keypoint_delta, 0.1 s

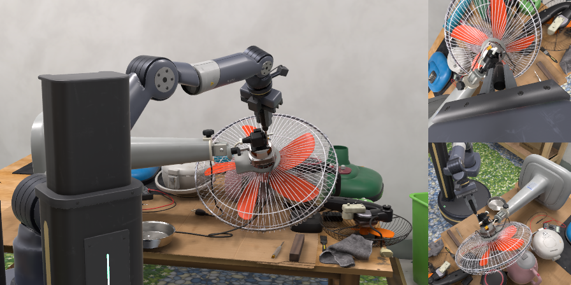R 148 325 1735, 16 80 58, 81 23 -54, 21. Camera 683, 0 22 98, 100 -1 0

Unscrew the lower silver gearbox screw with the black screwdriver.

R500502501517505489484495511
